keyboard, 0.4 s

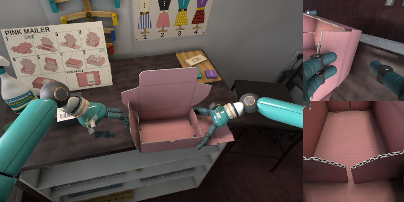R 176 642 421, -84 54 -11, -13 0 99, 126, tips 0 -89 137, 12 82 142, -12 79 144. L -108 545 349, 60 80 7, -75 58 -32, 50, tips 0 34 146, 12 -33 146, -12 -33 147. Base. Camera 662, 1 75 66, 100 -1 0

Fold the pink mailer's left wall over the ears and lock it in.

R> index 0 -2 1 L> d10 r4 w4 i3 e3 j2
